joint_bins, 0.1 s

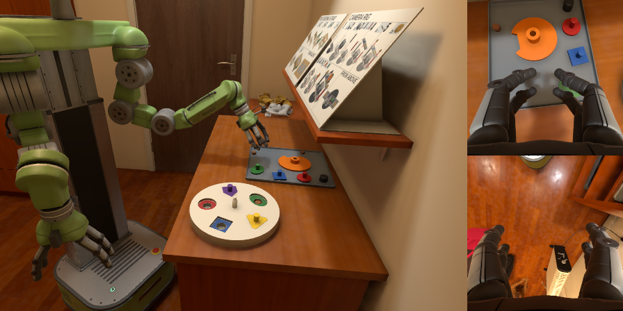R joints 20 -35 96 55 69 -158 3, 417 -322 26, 0 0 -100, 70 71 0, 126, tips 18 -74 147, 18 74 147, -18 74 147, -18 -74 147. L joints 28 -23 86 61 42 -109 115, 549 415 96, 56 16 -82, 28 -96 0, 28, tips 18 22 147, 18 -22 146, -18 -22 147, -18 22 147. Torso joints 533. Base. Camera 946 -510 551, -44 77 -46, 86 51 3

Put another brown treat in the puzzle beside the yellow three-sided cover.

128 128 128 128 128 128 128 255 128 128 128 128 128 128 128 128 128 128 128 128 137 123 127 132 128 131 125 56 128 128 128 128 128 128 128 128 128 128 128 128 128 128 128 128
